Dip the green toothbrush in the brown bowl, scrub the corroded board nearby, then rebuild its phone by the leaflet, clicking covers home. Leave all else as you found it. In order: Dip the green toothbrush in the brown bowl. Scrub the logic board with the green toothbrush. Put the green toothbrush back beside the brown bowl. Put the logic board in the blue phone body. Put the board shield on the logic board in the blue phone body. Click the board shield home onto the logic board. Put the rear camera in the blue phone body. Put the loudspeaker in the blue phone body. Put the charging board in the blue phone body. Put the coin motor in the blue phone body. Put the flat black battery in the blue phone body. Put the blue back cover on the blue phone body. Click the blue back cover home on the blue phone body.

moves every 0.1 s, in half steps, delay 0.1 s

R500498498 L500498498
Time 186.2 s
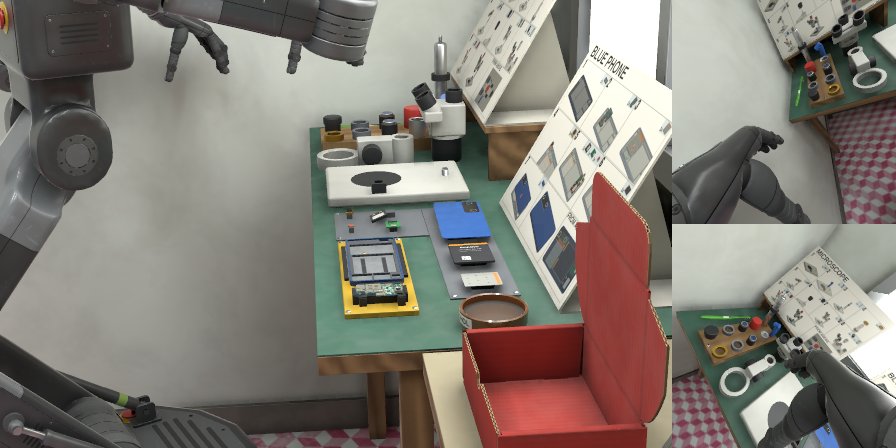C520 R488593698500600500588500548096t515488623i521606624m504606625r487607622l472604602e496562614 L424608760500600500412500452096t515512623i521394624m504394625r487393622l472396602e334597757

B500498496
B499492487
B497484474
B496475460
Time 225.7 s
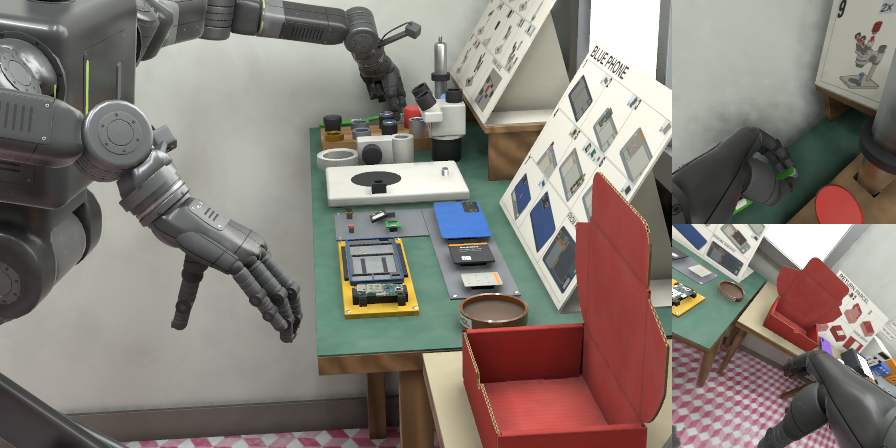C520 R467617489500600500599500485096t515488623i521606624m504606625r487607622l472604602e372545466 L524637776521597493481497402008t514467624i523444625m506444625r490457556l478459551e435573730

L500498498
L500498498498500500500
L502502498t501487496m500508496
L503508496
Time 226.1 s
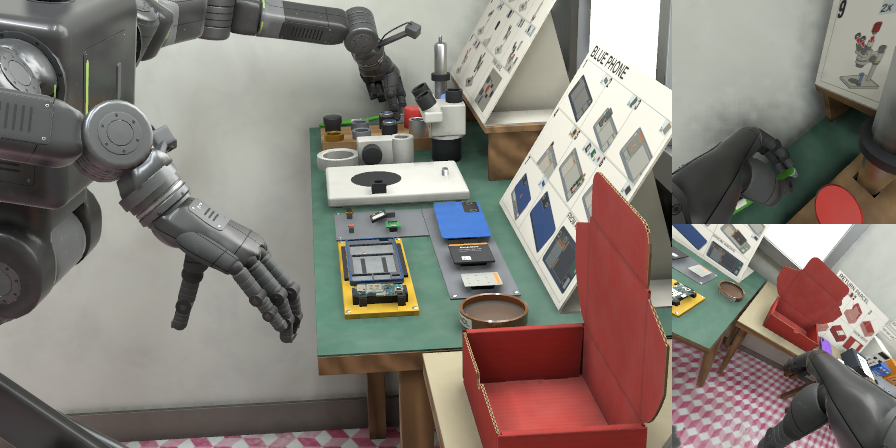C520 R467617489500600500599500485096t515488623i521606624m504606625r487607622l472604602e372545466 L524637776521597493481497402008t514467624i523444625m506444625r490457556l478459551e435573730

L505516495
L503518496
L502514498
L500510498
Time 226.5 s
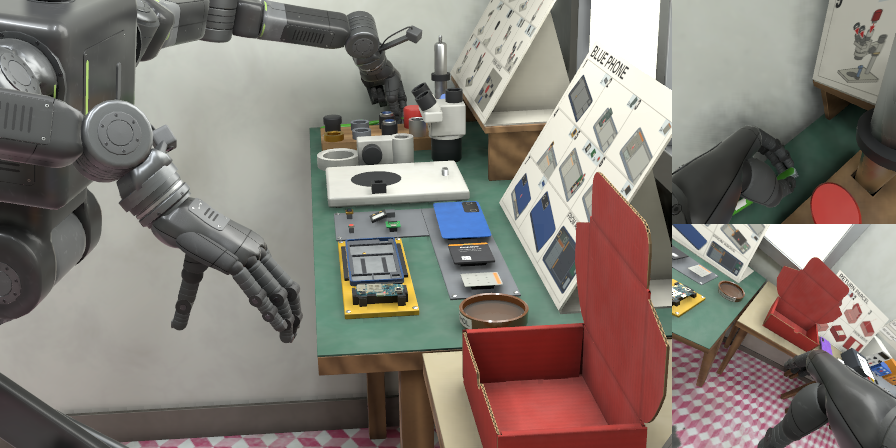C520 R467617489500600500599500485096t515488623i521606624m504606625r487607622l472604602e372545466 L525640776521597492481496402008t514467624i523444625m506444625r490457556l478459551e436574730

L500506498
hold
hold
hold
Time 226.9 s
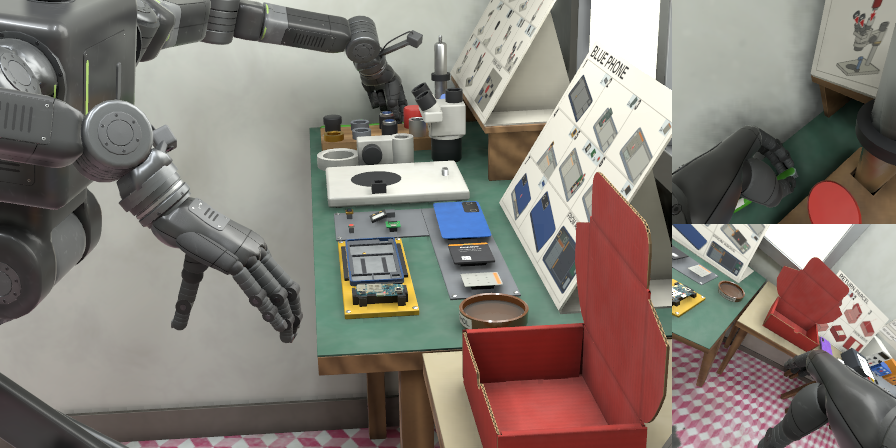C520 R467617489500600500599500485096t515488623i521606624m504606625r487607622l472604602e372545466 L525642776521597492481496402008t514467624i523444625m506445625r490457556l478459551e437575730

hold
hold
L501498496
L501498494
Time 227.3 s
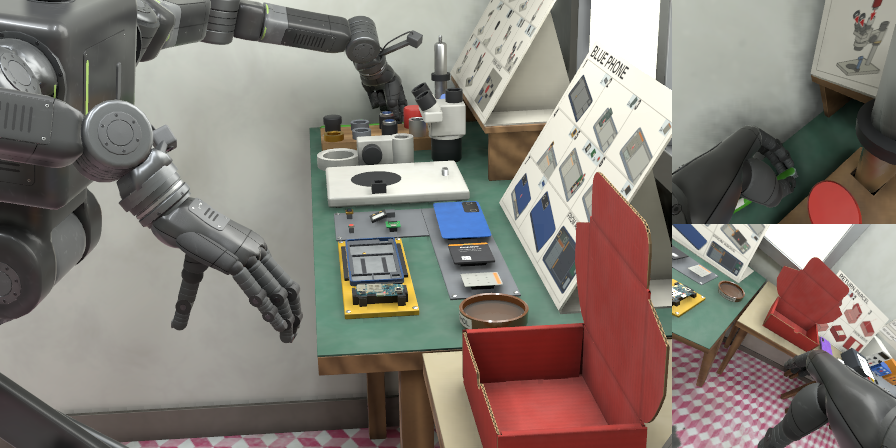C520 R467617489500600500599500485096t515488623i521606624m504606625r487607622l472604602e372545466 L525642776521597492481496402008t515467624i523444625m506445625r490457556l478459551e437575730

hold
hold
hold
Lt500493498i500502499m500505498
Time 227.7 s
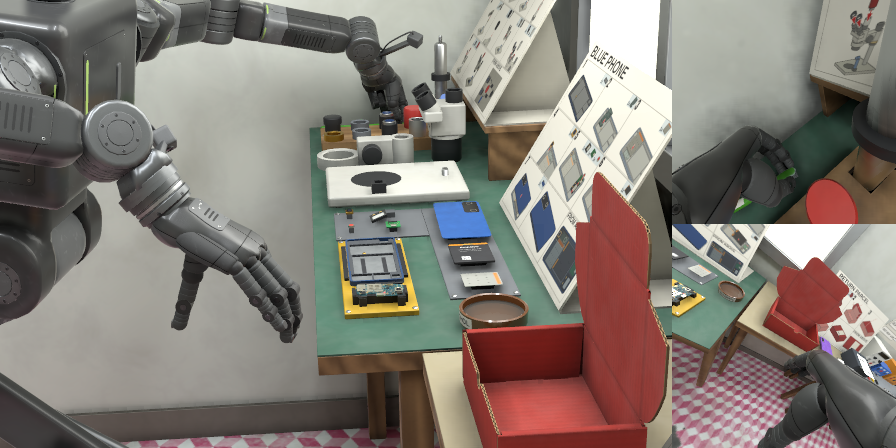C520 R467617489500600500599500485096t515488623i521606624m504606625r487607622l472604602e372545466 L525642775521597492481496402008t514467624i523444625m506445625r490457556l478459551e437575730

Lt500499500i500501500m500501500
Lt500501500i500499500m500499500
Lt500501500i500498500m500498500
Lt500502500i500497500m500498500
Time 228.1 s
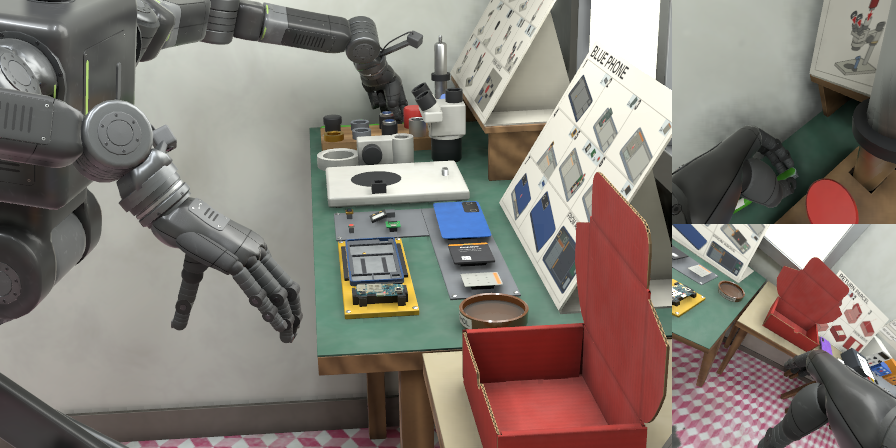C520 R467617489500600500599500485096t515488623i521606624m504606625r487607622l472604602e372545466 L525642775521597492481496402010t515469625i524443625m506444625r490457556l478459551e437575730

Lt500502500i500497500m500497500
Lt500503500i500497500m500497500
Lt500501500i500497500m500495500r500502504l500500502
Lt500499500i500497500m500496500l500501503
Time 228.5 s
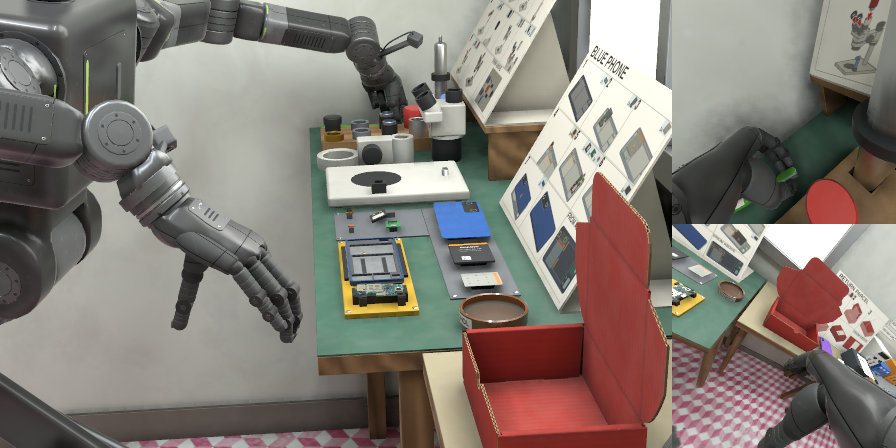C520 R467617489500600500599500485096t515488623i521606624m504606625r487607622l472604602e372545466 L525642775521597492481496402016t515471624i524440625m506441625r490457556l478459551e437575730

Lm500497500r500502507l501502506
L500492500
L500482500l500500503
L496470499r500500502l500500502
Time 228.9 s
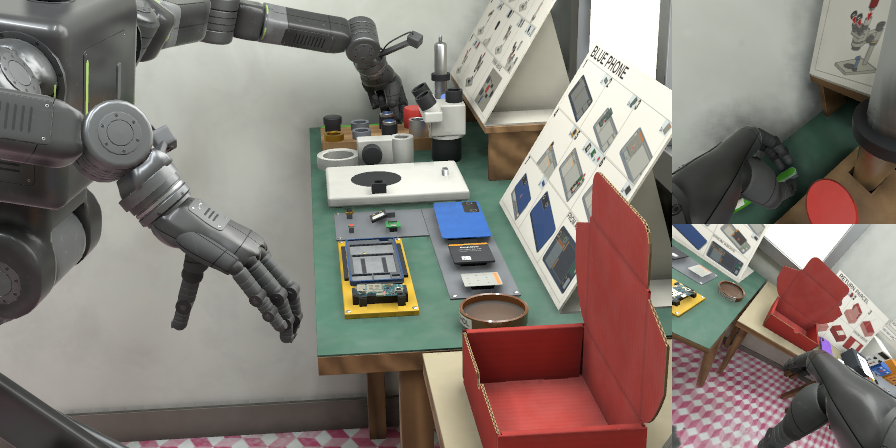C520 R467617489500600500599500485096t515488623i521606624m504606625r487607622l472604602e372545466 L525642775521597492481496402019t515470624i524437625m506436625r490459563l479461557e437575730

L492462497r500500502l500500502
L490464496r500500502
L492478499r500500502
L496492499500502500500
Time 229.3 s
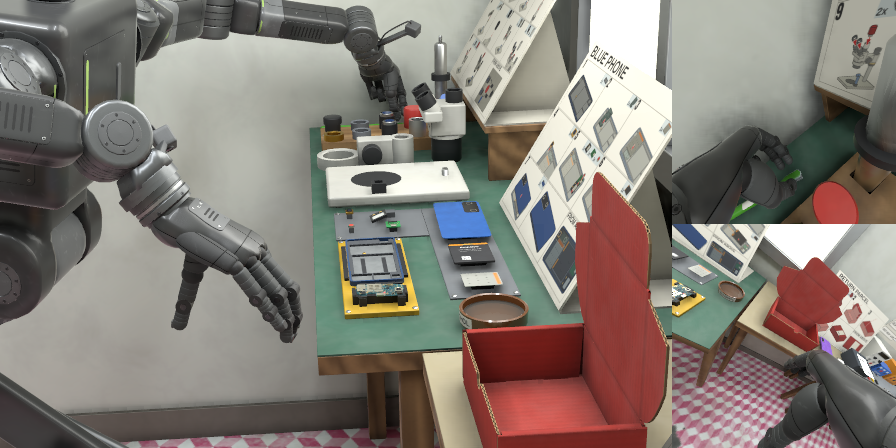C520 R467617489500600500599500485096t515488623i521606624m504606625r487607622l472604602e372545466 L524636775521597492481496402019t515470624i524437625m506436625r490459565l479460559e434573731

hold
hold
L500490498
L499478496
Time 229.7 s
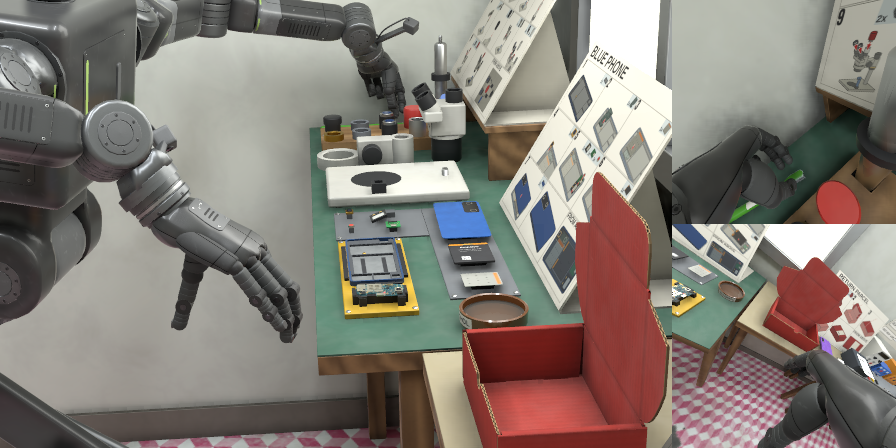C520 R467617489500600500599500485096t515488623i521606624m504606625r487607622l472604602e372545466 L523635775521597492481496402019t515470624i524437625m506436625r490460566l479460559e434572731

L487458482500504500500
L473440465500508500500
L460422449500514500500
L456412436500516502500
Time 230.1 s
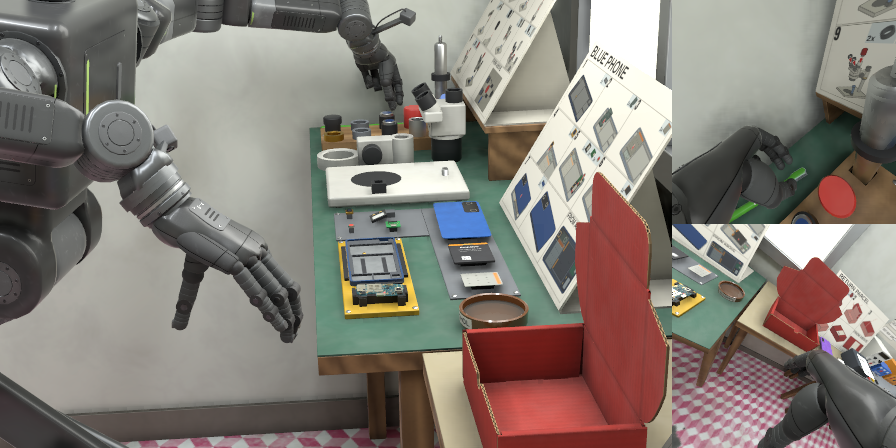C520 R467617489500600500599500485096t515488623i521606624m504606625r487607622l472604602e372545466 L521629773521597492478496402019t515470624i524437625m506436625r490460566l479460559e429569732

L457416424502520502500e428468509
L465430415502524502500e441476505
L476452411502532502500
L484470408502538502500
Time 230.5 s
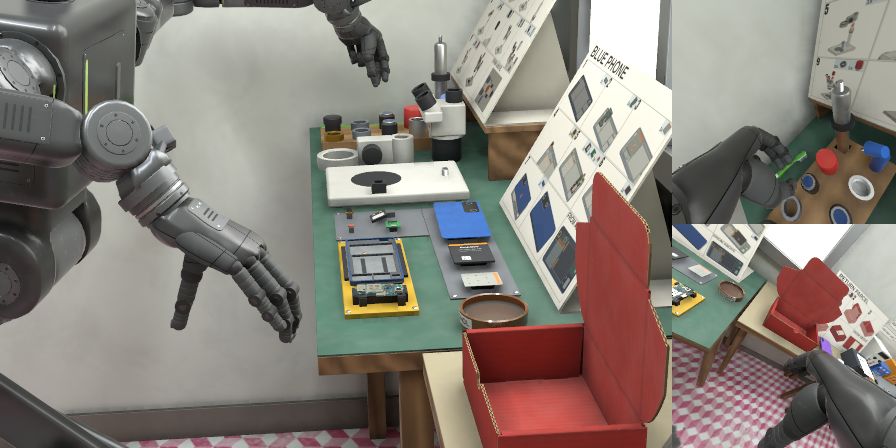C520 R467617489500600500599500485096t515488623i521606624m504606625r487607622l472604602e372545466 L513614759520598491467498406019t515470624i524437625m506436625r490460566l479460559e416562734

L493484404502544502500
L498492400502544502500
L500496399502544502500
L500498399502542500500
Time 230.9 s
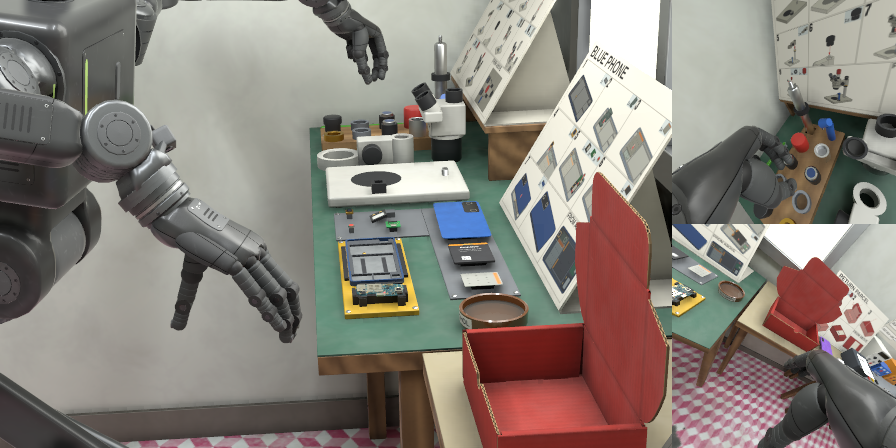C520 R467617489500600500599500485096t515488623i521606624m504606625r487607622l472604602e372545466 L511610741515598488443499418019t515470624i524437625m506436625r490460566l479460559e410559734

L500498399502542500500
L500500399502542500500
L502500399504542503500
L502500397504544503500
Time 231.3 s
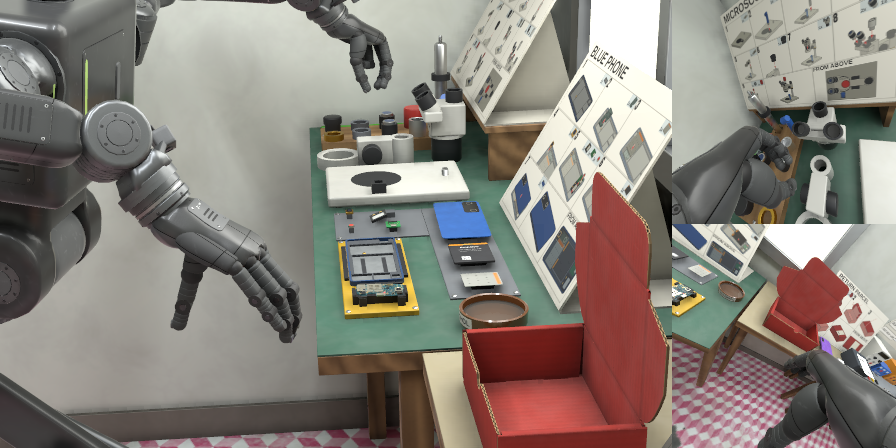C520 R467617489500600500599500485096t515488623i521606624m504606625r487607622l472604602e372545466 L510610722511598486422500437019t515470624i524437625m506436625r490460566l479460559e409558734

L502498397502544502500
L500498399502542500500
L500498399502542500500
L500500399504542501500
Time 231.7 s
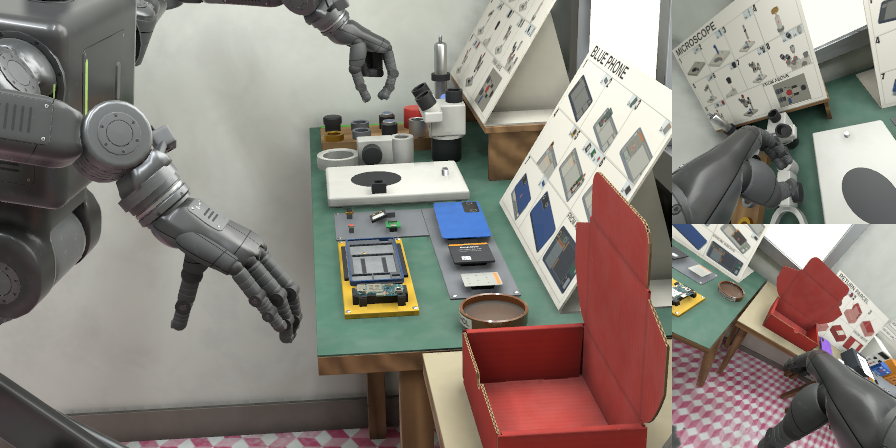C520 R467617488500600500599500485096t515488623i521606624m504606625r487607622l472604602e372545466 L510609702506599486408500462019t515470624i524437625m506436625r490460566l479460559e413560734

L502500399502542502500
L500500397502542502500
L500498401502542500500
L500498397504544501500
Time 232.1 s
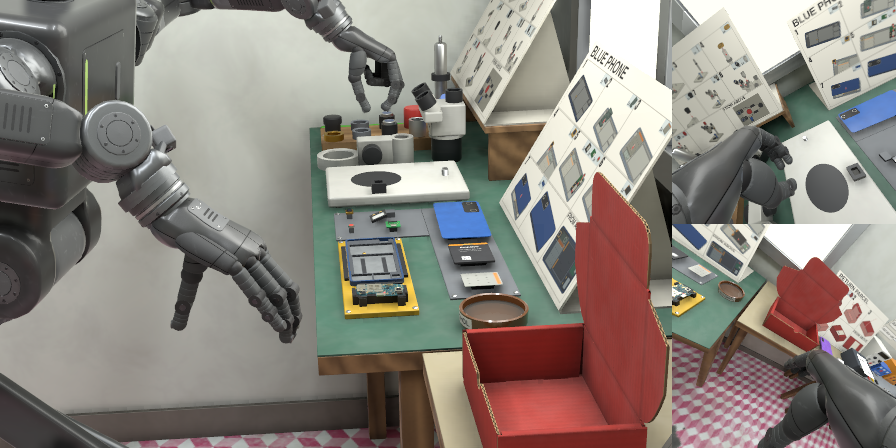C520 R467617488500600500599500485096t515488623i521606624m504606625r487607622l472604602e372545466 L510610683501599487401500489019t515470624i524437625m506436625r490460566l479460559e422564734

L500498397504544501500
L500498397504542501500
L500498399502542500500e575528474
L500498401502542500500e576524470
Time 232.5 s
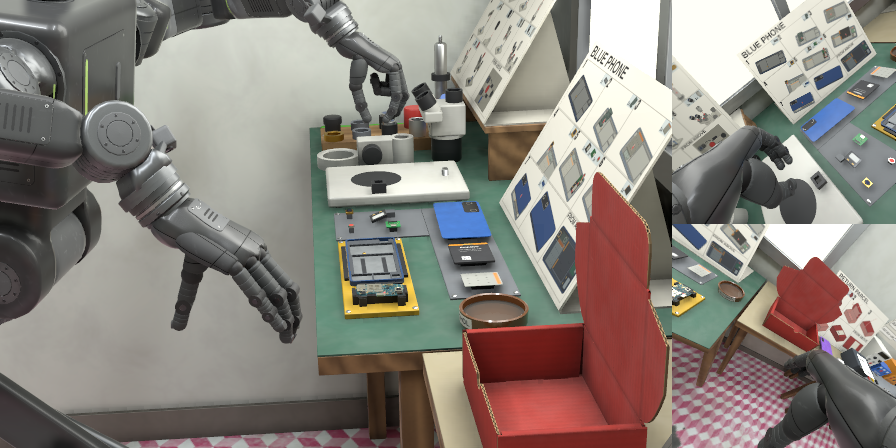C520 R467617488500600500599500485096t515488623i521606624m504606625r487607622l472604602e372545466 L510610663497599490402499518019t515470624i524437625m506436625r490460566l479460559e435570731

L500498399502542500500
L498500398502542498500
L498500398500542498500
L498500400501542496500
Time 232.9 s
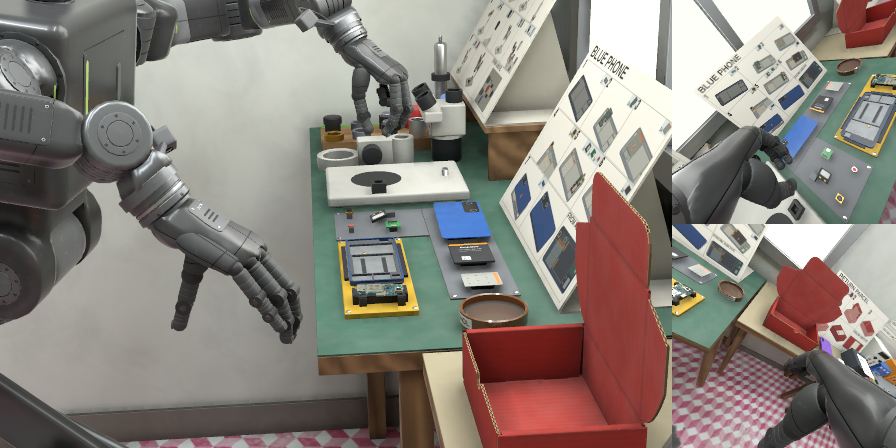C520 R467617488500600500599500485096t515488623i521606624m504606625r487607622l472604602e372545466 L510609643495600493410499544019t515470624i524437625m506436625r490460566l479460559e450575724

L498498400501542496500
L498498400501542496500
L498498398501542496500e572512433
L498500398501542496500e566508432
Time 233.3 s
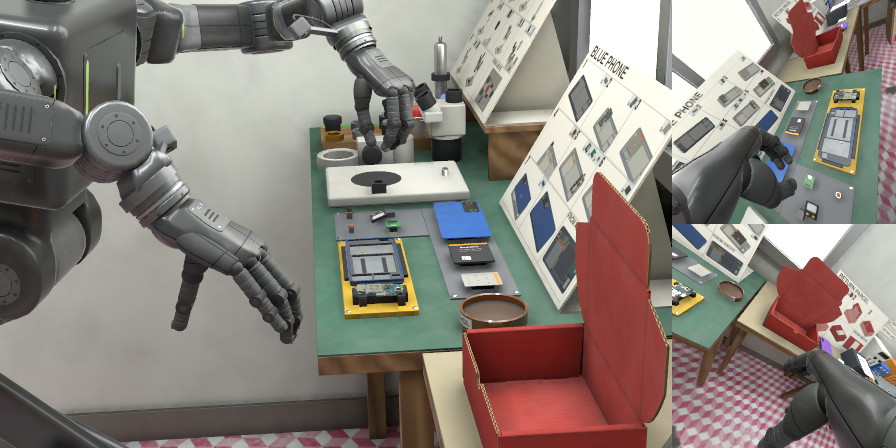C520 R467617488500600500599500485096t515488623i521606624m504606625r487607622l472604602e372545466 L510609624495600495426500568019t515470624i524437625m506436625r490460566l479460559e464580713

L498498400501542496500
L496498398500542498500
L498498400501542496500
L497498402501542496500
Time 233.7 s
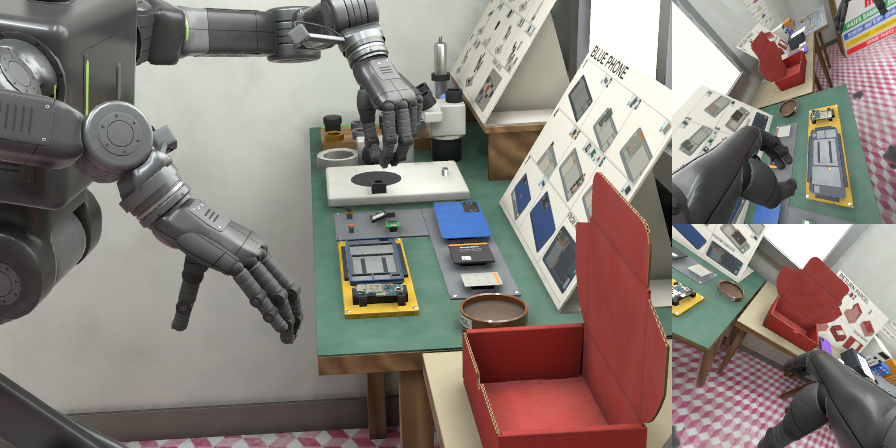C520 R467617488500600500599500485096t515488623i521606624m504606625r487607622l472604602e372545466 L510610604496600497448500586019t515470624i524437625m506436625r490460566l479460559e477581699

L497500402501542496500
L495502404501542496500
L496510410501540496500
L495518416501538496500
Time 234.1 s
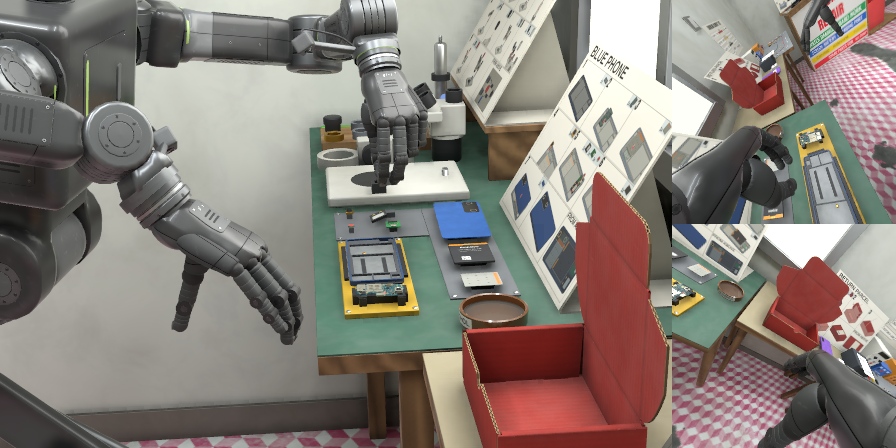C520 R467617488500600500599500485096t515488623i521606624m504606625r487607622l472604602e372545466 L509610585498600499474500597019t515470624i524437625m506436625r490460566l479460559e486583681

L495536420500528498500
L494552424498518498500e509520431
L495568432498510498500
L495574441498508498500
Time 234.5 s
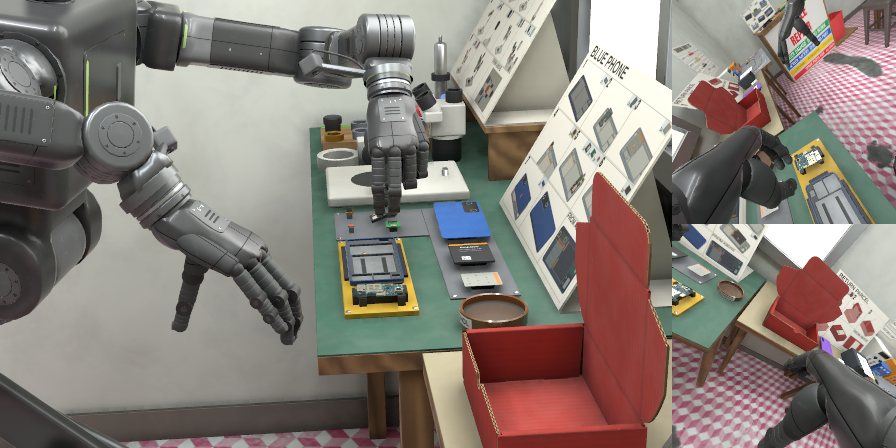C520 R467617488500600500599500485096t515488623i521606624m504606625r487607622l472604602e372545466 L509616569499600501494499600019t515470624i524437625m506436625r490460566l479460559e490586666

L495568453498506500500
L496554465498506500500
L497530481
hold
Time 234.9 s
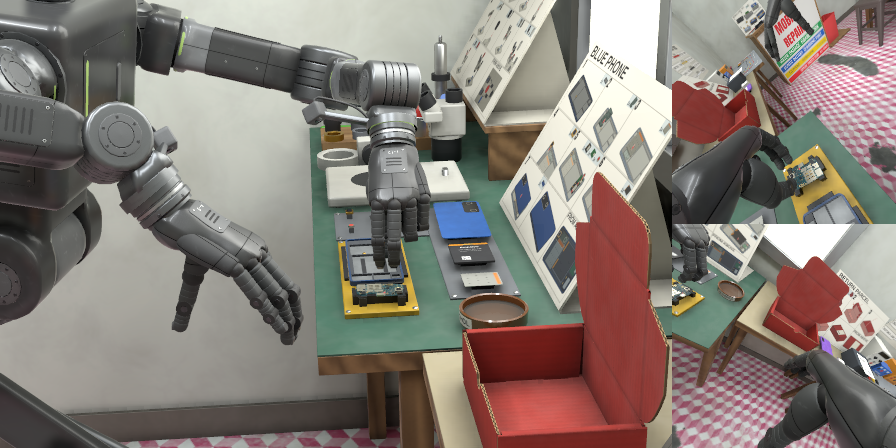C520 R467617488500600500599500485096t515488623i521606624m504606625r487607622l472604602e372545466 L508630559499600500499500600019t515470624i524437625m506436625r490460566l479460559e489592657

hold
L498496502
hold
hold
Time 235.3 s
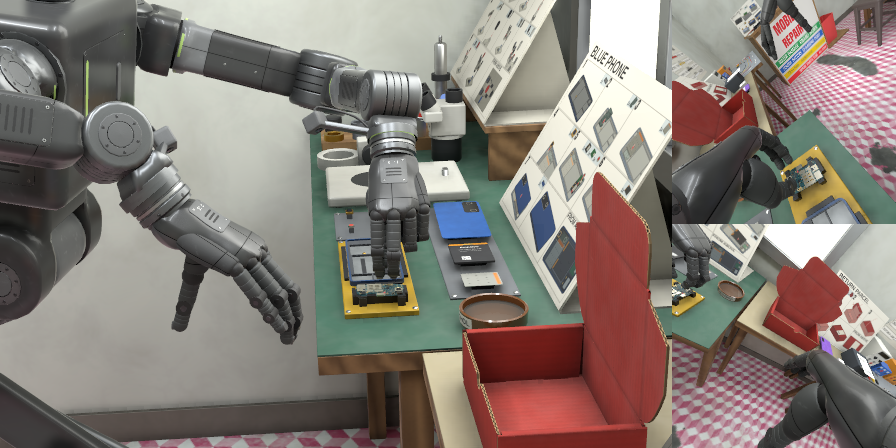C520 R467617488500600500599500485096t515488623i521606624m504606625r487607622l472604602e372545466 L508631558500600500500500600019t515470624i524437625m506436625r490460566l479460559e489593656

hold
L497498504
hold
L499498504
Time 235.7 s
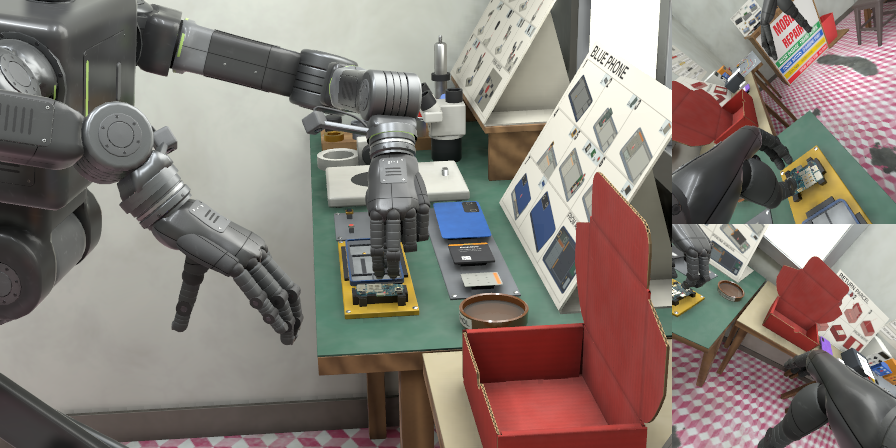C520 R467617488500600500599500485096t515488623i521606624m504606625r487607622l472604602e372545466 L508631558500600500500500600019t515470624i524437625m506436625r490460566l479460559e489593656

hold
hold
Lt500502500i500497501
Lt500510502i499487503m499508494
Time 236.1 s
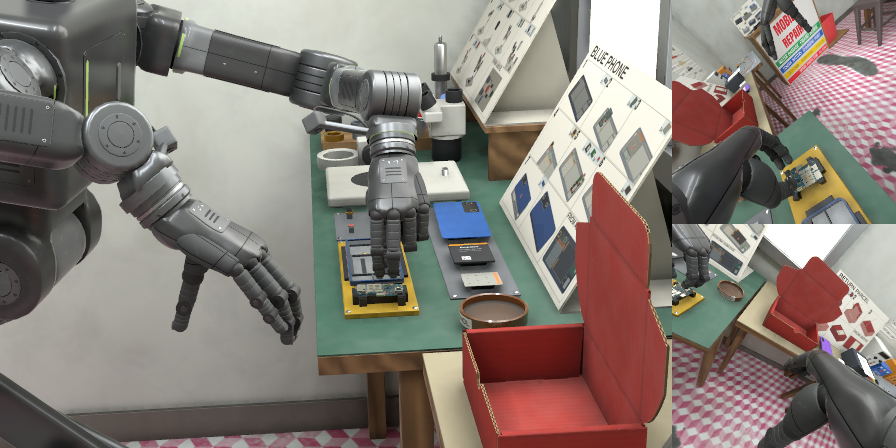C520 R467617488500600500599500485096t515488623i521606624m504606625r487607622l472604602e372545466 L508631558500600500500500600019t515470624i524437625m506436625r490460566l479460559e489593656

Lt500525502i497473503m499518477
Lt500535499i496466499m500518462
Lt500532497i493472496m501509461
Lt501520496m501501475
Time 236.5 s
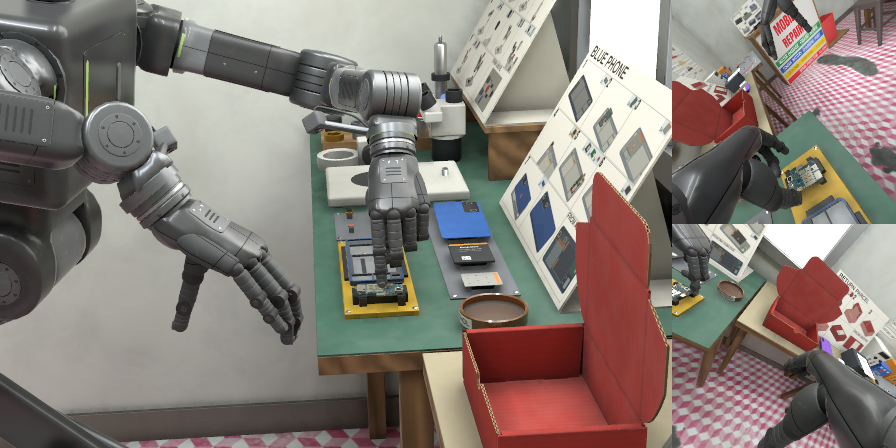C520 R467617488500600500599500485096t515488623i521606624m504606625r487607622l472604602e372545466 L508631558500600500500500600046t514493627i521410628m505454602r490460566l479460559e489593656

Lm500500488
Lm500501495
hold
hold
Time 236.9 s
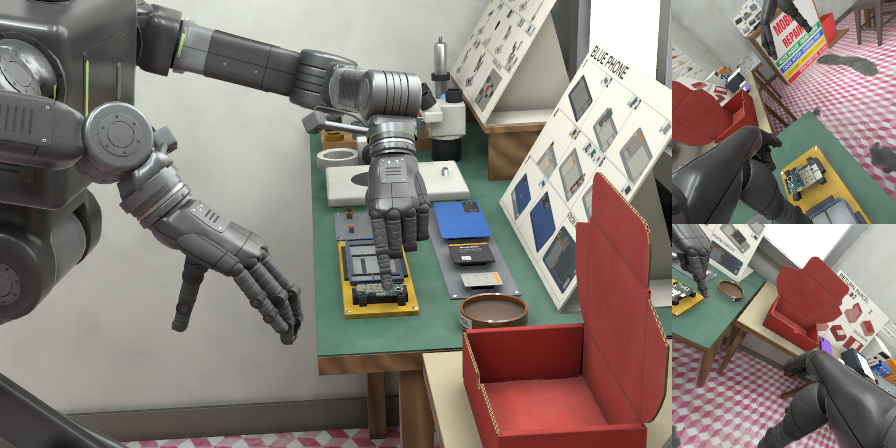C520 R467617488500600500599500485096t515488623i521606624m504606625r487607622l472604602e372545466 L508631558500600500500500600071t515512623i516397625m506456576r490460566l479460559e489593656

hold
hold
hold
hold
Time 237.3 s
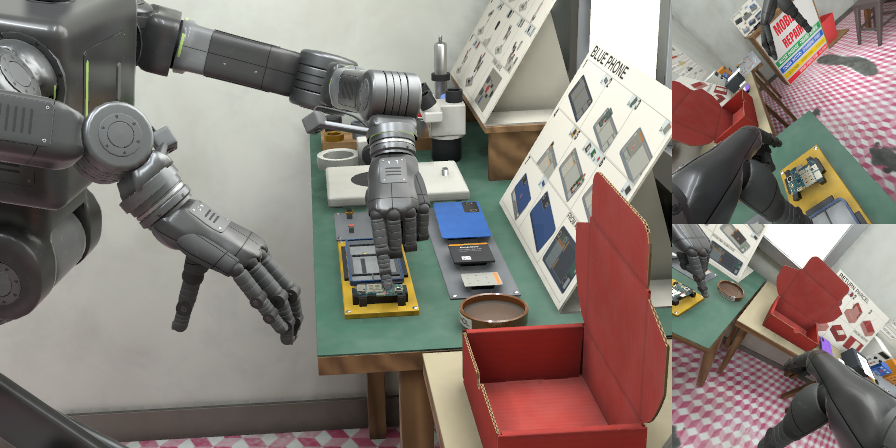C520 R467617488500600500599500485096t515488623i521606624m504606625r487607622l472604602e372545466 L508631558500600500500500600071t515512623i516397625m506456575r490460566l479460559e489593656

L498502502t499490502i499504501
L498504502t499484502i499509501
L498508502t500484499i500512501
L500508502t500488493i500507499
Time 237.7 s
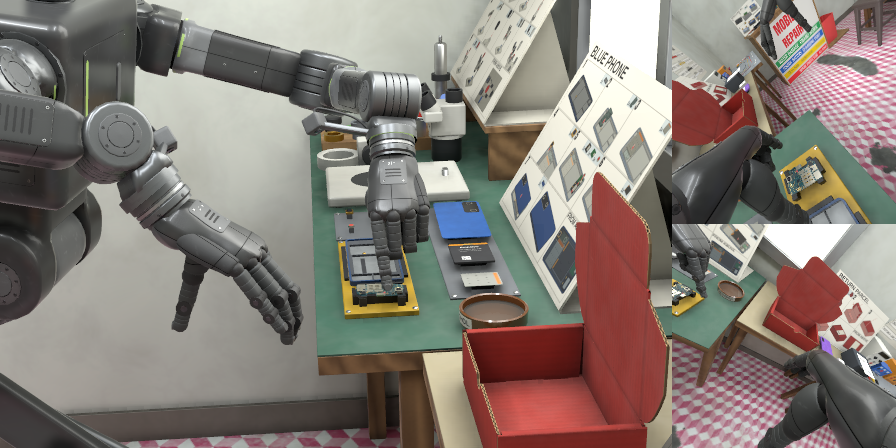C520 R467617488500600500599500485096t515488623i521606624m504606625r487607622l472604602e372545466 L508632558500600500500500600060t515504624i515403626m506456575r490460566l479460559e489593656

L499508504t500489486
L497508504t501490485i500505491
Lt500495491i500511483
Lt501496494i501511483
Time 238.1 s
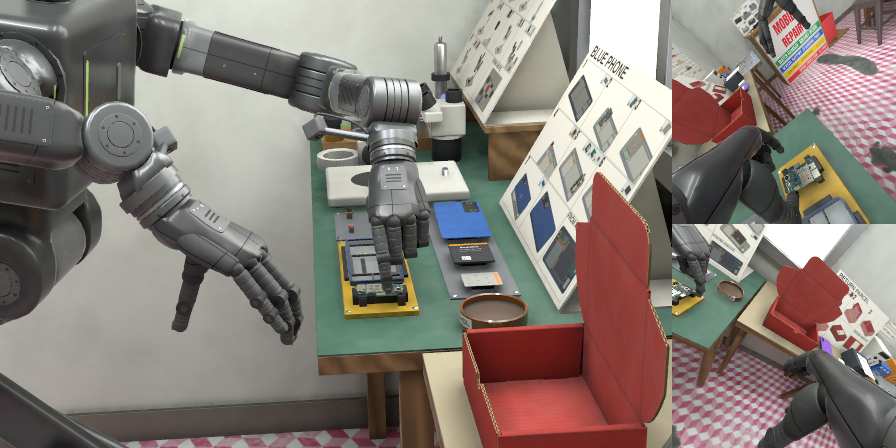C520 R467617488500600500599500485096t515488623i521606624m504606625r487607622l472604602e372545466 L508634558500600500500500600038t515487612i515412624m506456575r490460566l479460559e488594656

Lt500498498i500501500
Lt501493498i500500506m500500498r500500498l500500499
Lt500499499i500499499m500500499r499500500l500501501
L500498502t500497499i500505493r500500499l500501500
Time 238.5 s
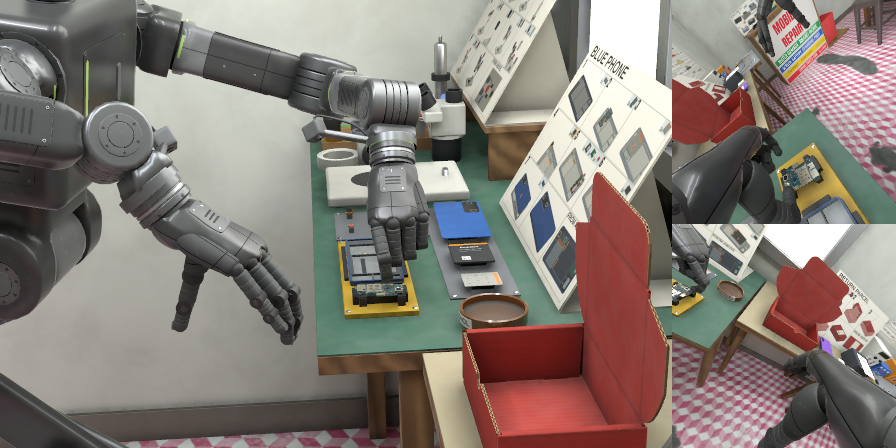C520 R467617488500600500599500485096t515488623i521606624m504606625r487607622l472604602e372545466 L508634558500600500500500600030t516482607i515420616m506456574r490460566l479460559e488594656

Lt500496499i501507493m500500497r500500497l500500498
Lt500502501i500499498m500500501r500500501l501500500
Lt500502500i500500498r500500501
Lt500504501i500497499r500500502l500500502
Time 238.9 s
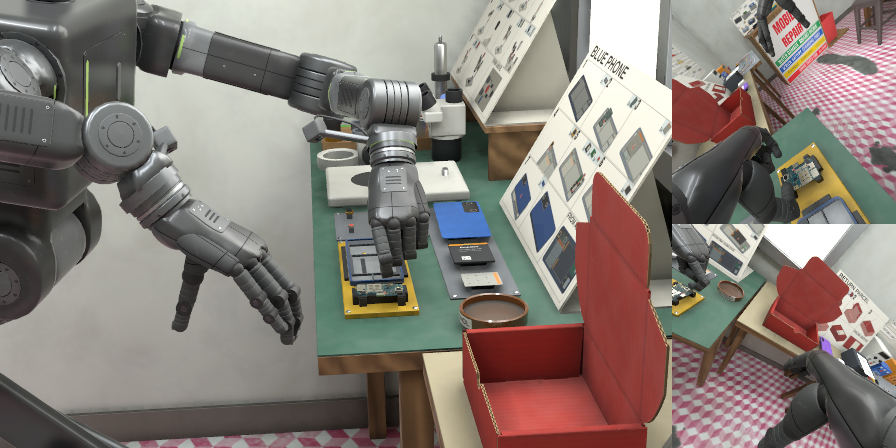C520 R467617488500600500599500485096t515488623i521606624m504606625r487607622l472604602e372545466 L508634558500600500500500600023t516479606i516426608m506456572r490460564l479461558e488594656

Lt500502500l500500501
L496506501i500499500
L489522502500498498500
L488534502
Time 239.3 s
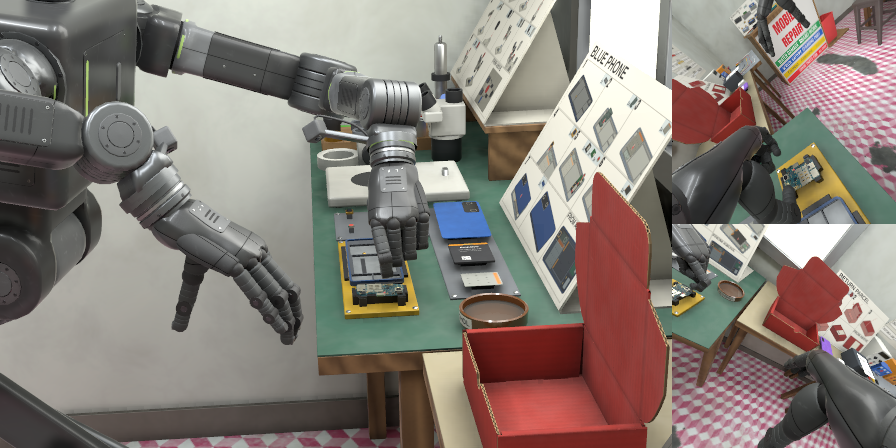C520 R467617488500600500599500485096t515488623i521606624m504606625r487607622l472604602e372545466 L508635558500600500500500600028t516483607i516423607m506456574r490460566l479461560e488594656

L491536503
L498528502
L498520502
L498508502
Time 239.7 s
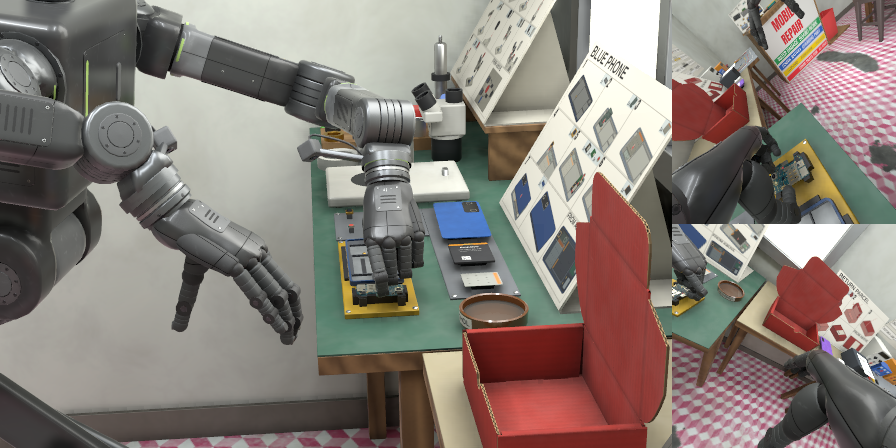C520 R467617488500600500599500485096t515488623i521606624m504606625r487607622l472604602e372545466 L507641558500600500499500600028t516483607i516423607m506456574r490460566l479461560e487598657

L498502502
hold
hold
Lt500495500i500505500
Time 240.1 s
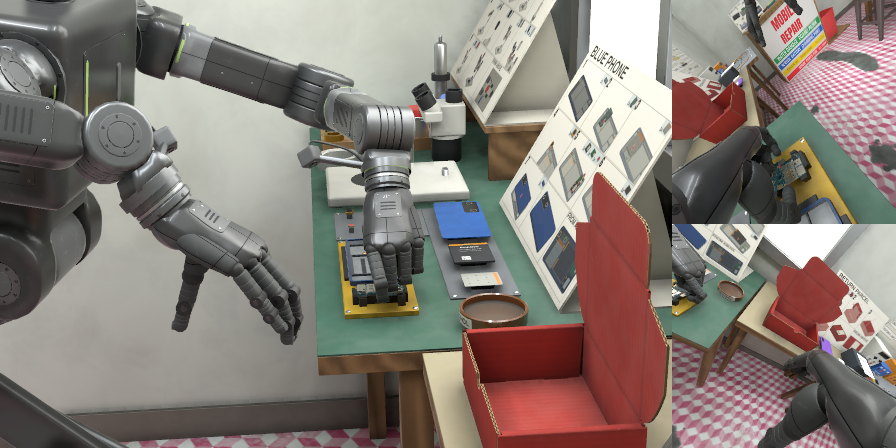C520 R467617488500600500599500485096t515488623i521606624m504606625r487607622l472604602e372545466 L507643558500600500499500600028t516483607i516423607m506456574r490460566l479461560e486599657

hold
Li501505500
Lt501498500i501505500
Li501505500
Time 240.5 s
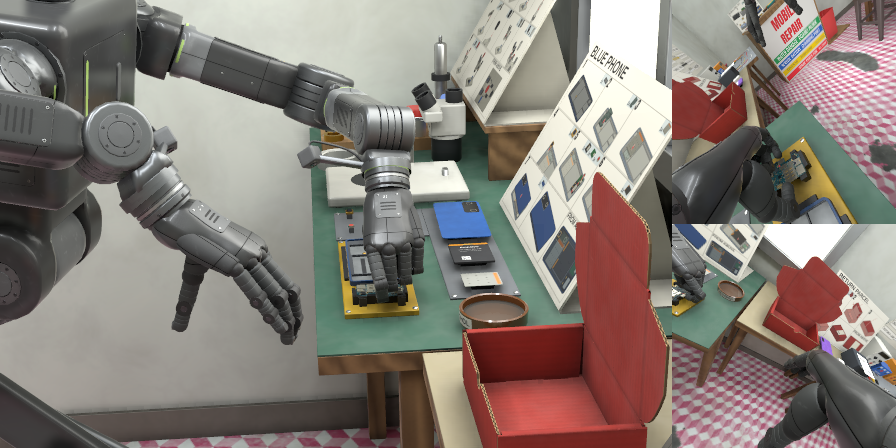C520 R467617488500600500599500485096t515488623i521606624m504606625r487607622l472604602e372545466 L507643558500600500499500600021t516478607i517428607m506456574r490460566l479461560e486599657

Lt500503500i500505500
Lt500501499i500501499
Lt499497499i500502499m500500497r500500498l500499498
Lt500497499r500500497l501500497
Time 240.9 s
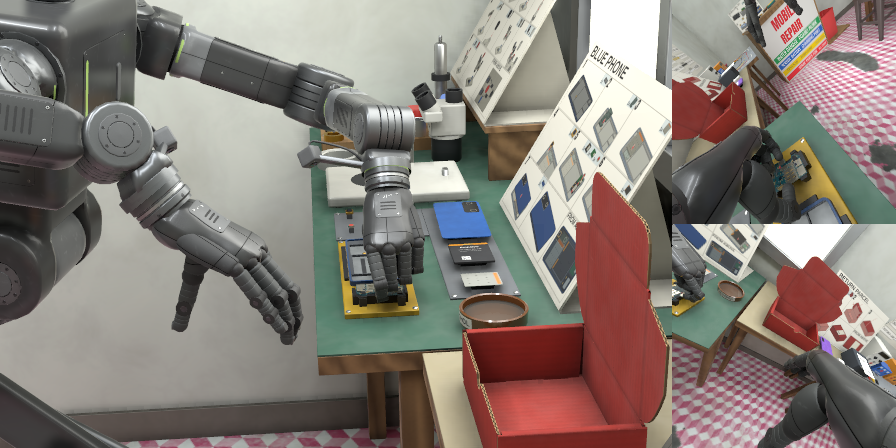C520 R467617488500600500599500485096t515488623i521606624m504606625r487607622l472604602e372545466 L507643558500600500499500600021t517480607i517432608m506456574r490460566l479461560e486599657

Lt500496499i500504499m500500497l501500497
Li501506498m500500497r500500497l501500497
Lt500496499m500500497r500500497
Lm500500497l500500498
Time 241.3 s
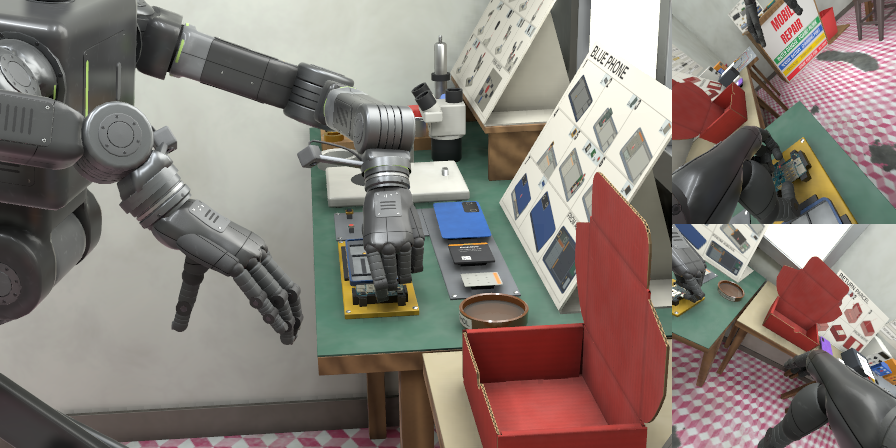C520 R467617488500600500599500485096t515488623i521606624m504606625r487607622l472604602e372545466 L507643558500600500499500600019t517478606i517431608m506456571r490460563l479461556e486599657

Li501506498m500500497r500500497l500500498
hold
Lm500500497r500499497l500499498
hold
